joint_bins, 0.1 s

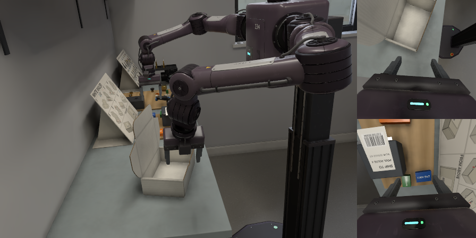R joints 95 63 -112 66 -74 12 10, 508 -499 1001, 1 5 -100, 100 -10 1, 85. L joints 85 69 -94 106 -66 14 34, 455 243 1031, 2 -41 -91, -100 6 -5, 80. Torso joints 849. Base. Camera 542 1005 1476, -10 -92 -38, -99 14 -8

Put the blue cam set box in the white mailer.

123 123 131 114 127 128 118 198 127 128 128 128 129 128 128 185 129 128 128 128
